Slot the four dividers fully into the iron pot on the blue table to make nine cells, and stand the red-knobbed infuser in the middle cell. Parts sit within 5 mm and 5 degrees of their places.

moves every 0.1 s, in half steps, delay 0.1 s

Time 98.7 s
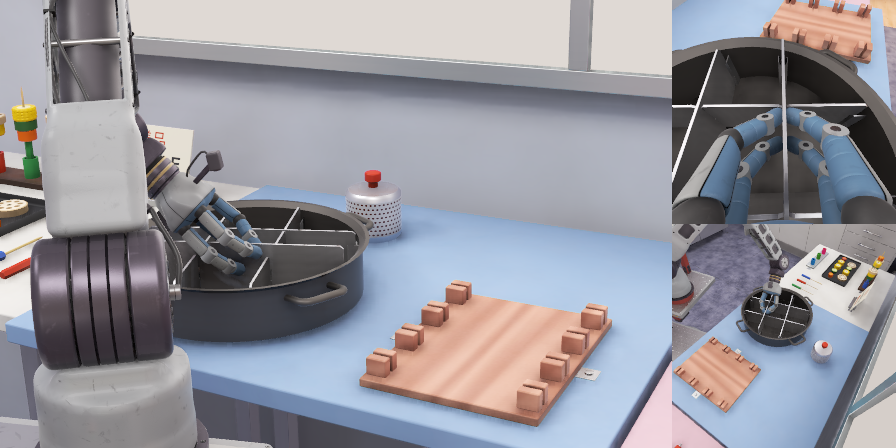C520 R463646618571569485483497402000t519494646i518507647m482506646r482494646e429530567

R500520500
R500508500
hold
R500502500
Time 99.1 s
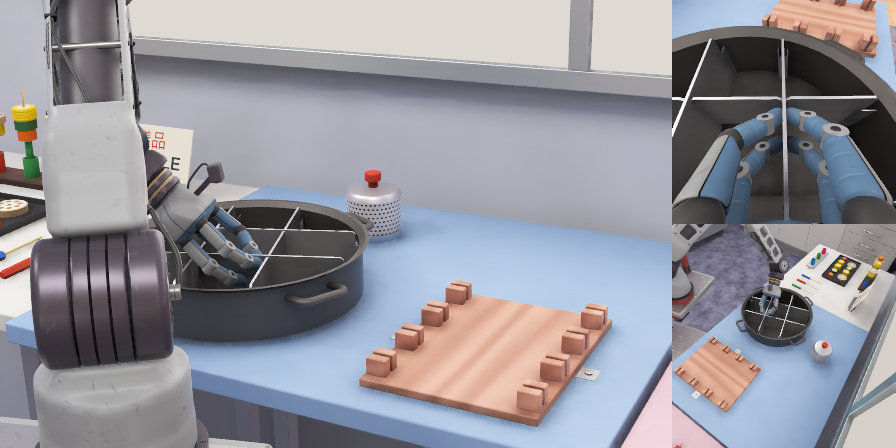C520 R463650619571569485483497402000t519494646i518507647m482506646r482494646e428532570

hold
Rt500519490i500471483m500474485r500526485
Rt500507497i500489496m500490496r500509496
Rt500499500i500500501m500500501r500500501
Ri500501500m500501500r500499500
Rt500500499
Rt500500499i500500499m500500499r500500499
Rt500498499i500502499m500502499r500498499
R500502500t500496500i500504499m500504499r500496499
Rt500496500
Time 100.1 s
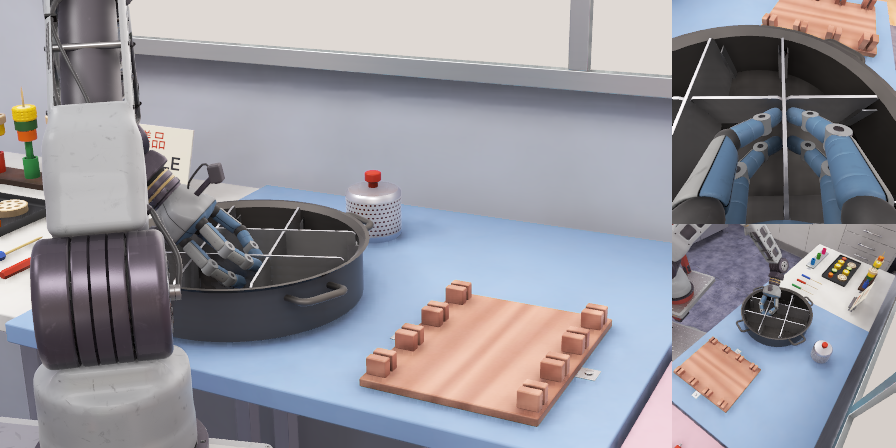C520 R463650618571569485483497402003t519491646i518510647m482510646r482490646e428532570

Rm500502500r500498500
R500496500t500498500i500502500m500502501r500498501
R500480500t500495500i500505500m500505501r500495501
R500460500t500492500i500508500m500508500r500491501
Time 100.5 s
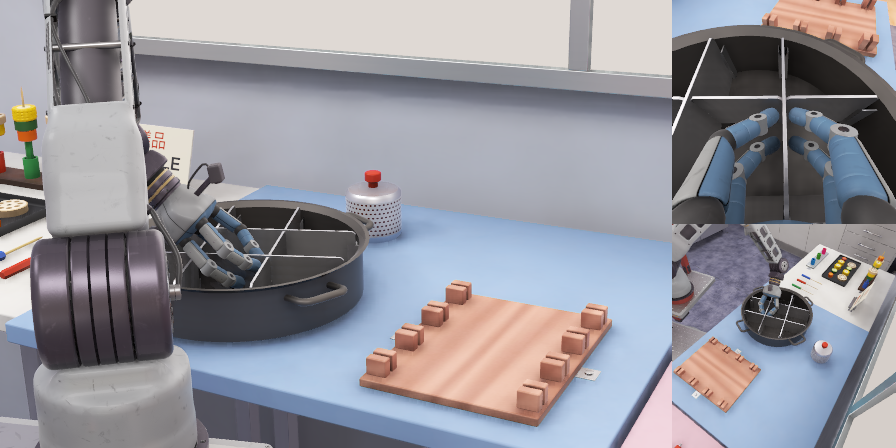C520 R463649618571569485483497402011t519487646i518514647m482513646r482487646e428532570

R502440502502498500500t500490500i500510500m500511500r500489500
R507430508506492500500t500490500i500509500m500510500r500490500
R513444515512482501500
R518466525516474501500
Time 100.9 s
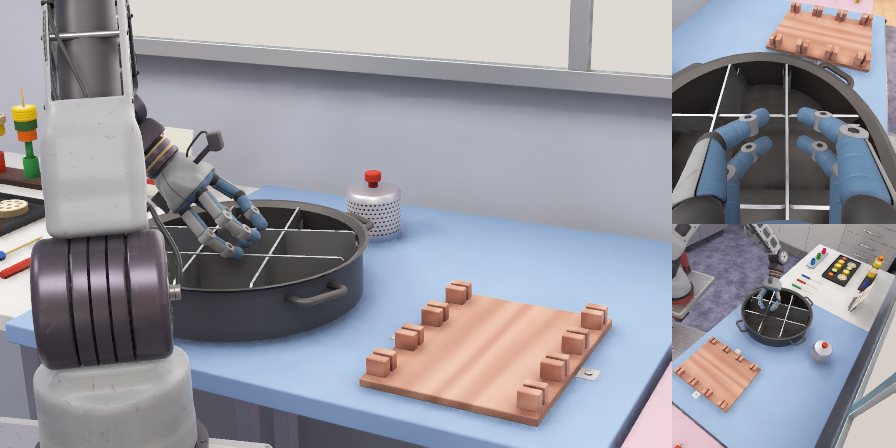C520 R464637620572569491487500401032t519475646i518524647m482524647r482476646e430525563

R522480528518472503500
R524486530518470505500i500501500
R527488532519470507500
R527490534519470509500
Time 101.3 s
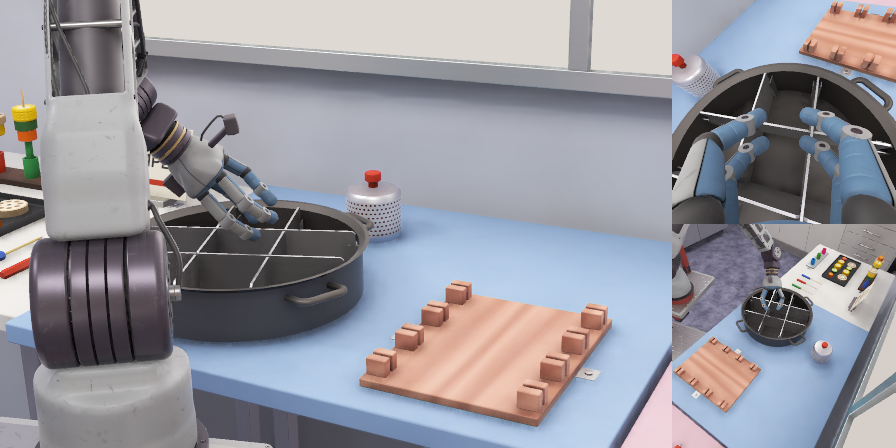C520 R469632627569571515508513401036t519473646i518526647m482526647r482474646e433519554

R529490534519468511500
R531492536517468513500
R531492538515470515500
R533492542515470515500
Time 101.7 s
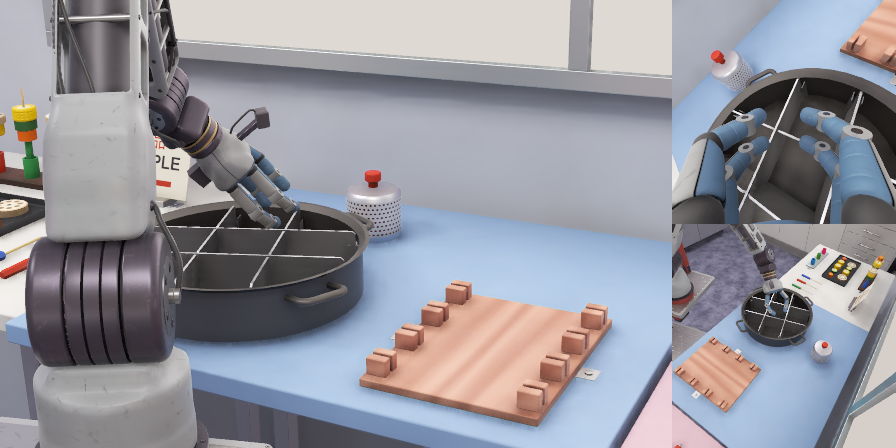C520 R475631635556573539529527408037t519473646i518526647m482526647r482474646e439514548

R534492544513468517500
R536494545512468519500
R538492545507468517500
R538492545505468518500
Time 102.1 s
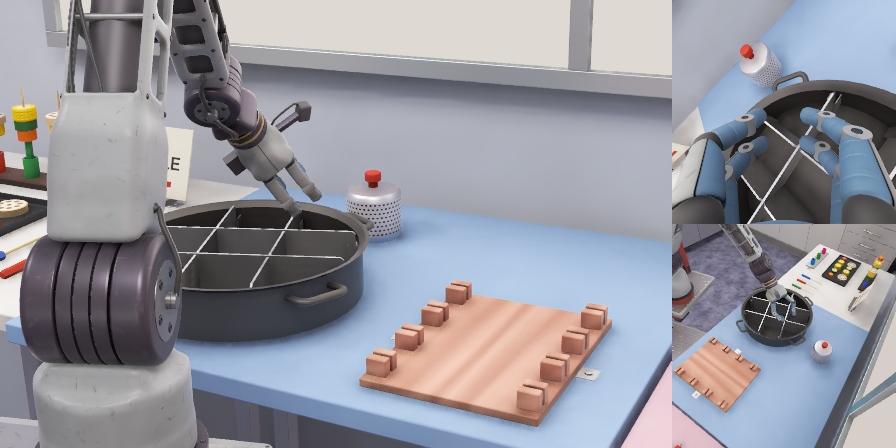C520 R482629645535575557544540420037t519473646i518526647m482526647r482474646e448513546

R536492547503466518500
R536492549499466516500
R536488551497464512500
R536488549493464509500
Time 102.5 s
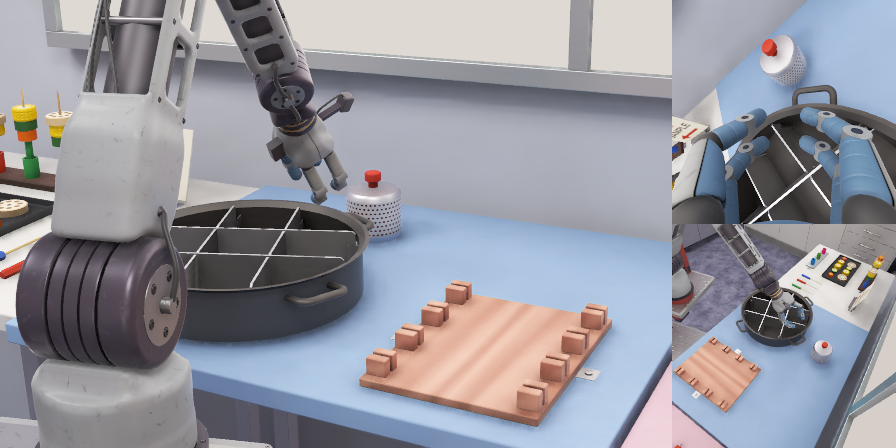C520 R489628656511577563558547433037t519473646i518526647m482526647r482474646e458516548

R536490547488464505500
R534492548486464503500
R532494546486466499500
R530494546484468495500
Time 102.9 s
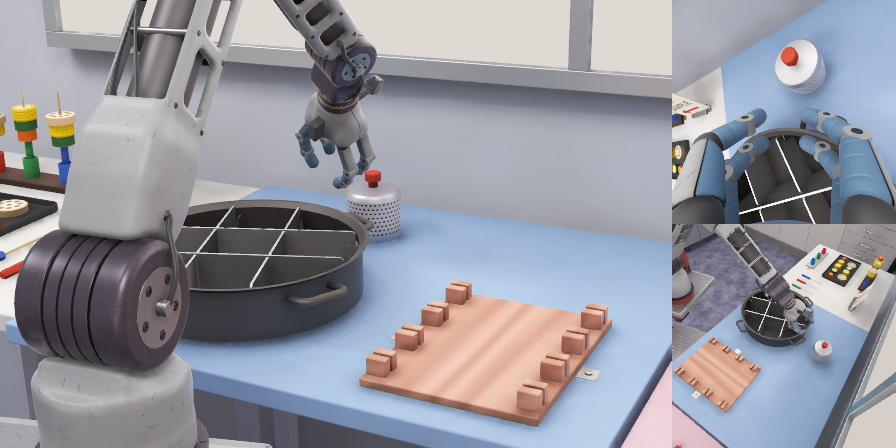C520 R496626666492583555572543446037t519473646i518526647m482526647r482474646e468523556

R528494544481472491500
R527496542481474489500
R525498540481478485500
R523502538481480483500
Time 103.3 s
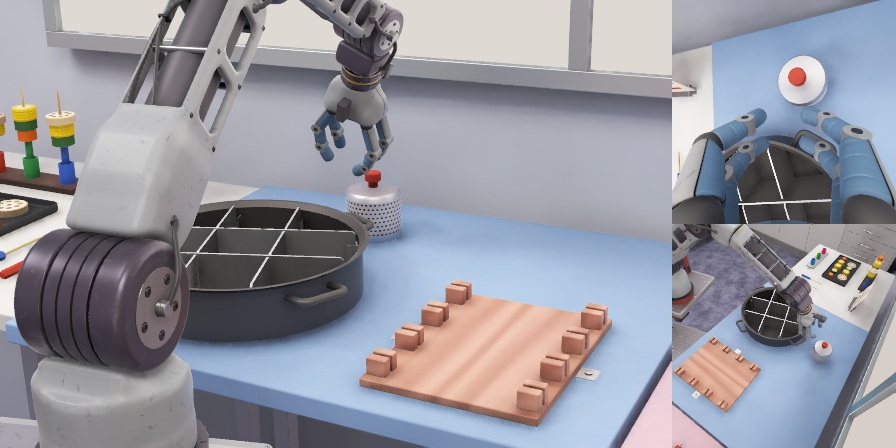C520 R502625674487590541585531458037t519473646i518526647m482526647r482474646e473535566

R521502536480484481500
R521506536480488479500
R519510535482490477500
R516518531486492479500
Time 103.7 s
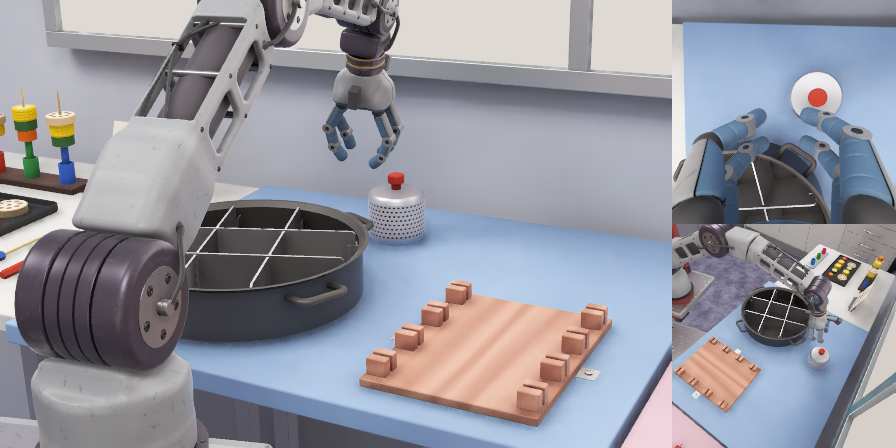C520 R507627682497597525593512464037t519473646i518526647m482526647r482474646e475549577

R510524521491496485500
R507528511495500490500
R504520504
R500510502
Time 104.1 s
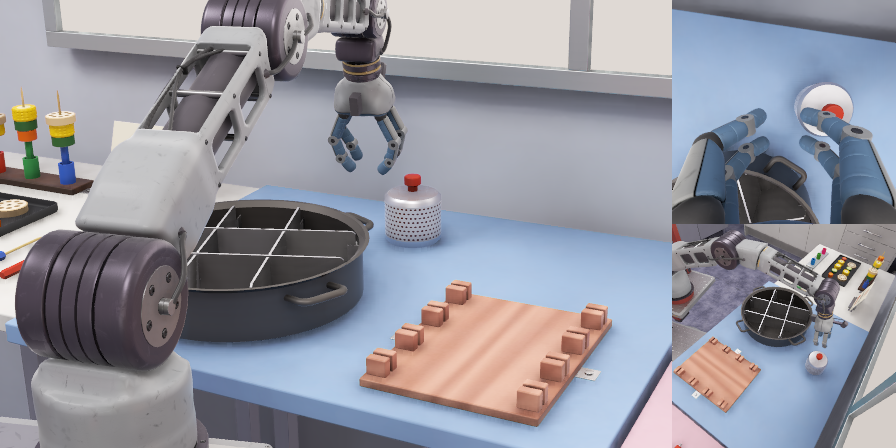C520 R510632685506598519594501466037t519473646i518526647m482526647r482474646e474561585

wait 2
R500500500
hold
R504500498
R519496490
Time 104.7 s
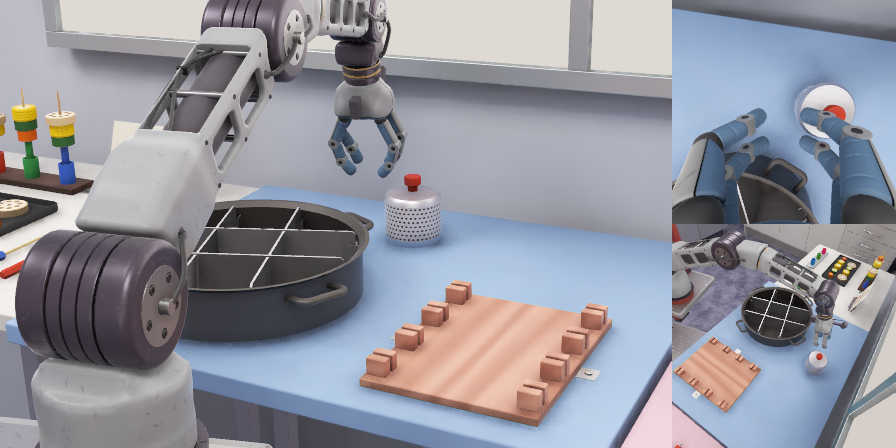C520 R510633686506598519594501466037t519473646i518526647m482526647r482474646e474561585

R539494483
R560494471498498500500
R572500466
R556518474
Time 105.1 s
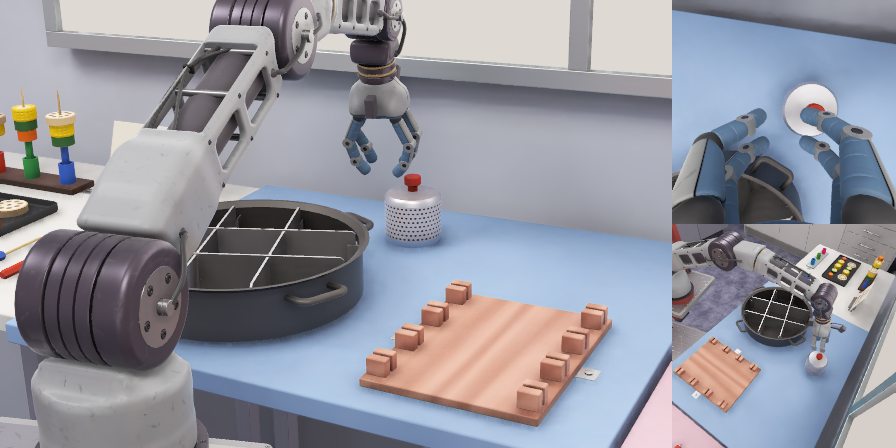C520 R518632682506598519594500467037t519473646i518526647m482526647r482474646e478560583

R527540488
R508542497500500498500
R502532500
R500516500
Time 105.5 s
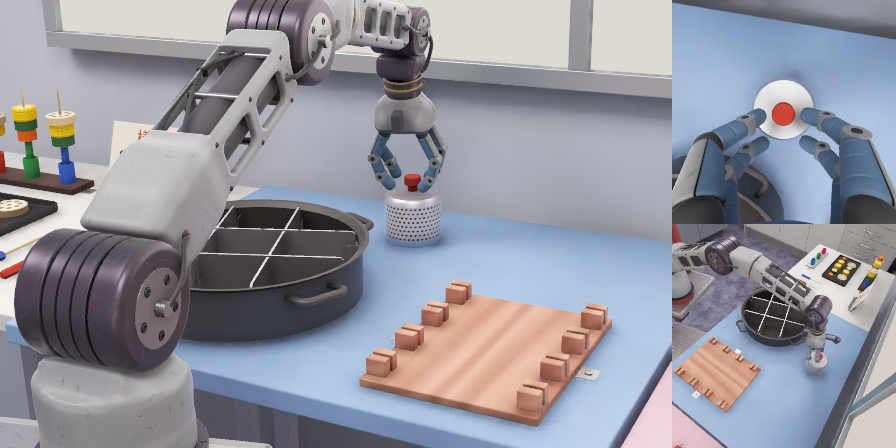C520 R525638678506598519594500467037t519473646i518526647m482526647r482474646e482561582

hold
hold
Rt500501500i500498500m500498500r500501500
Rt500504500i500495500m500495500r500505500
Ri500495500
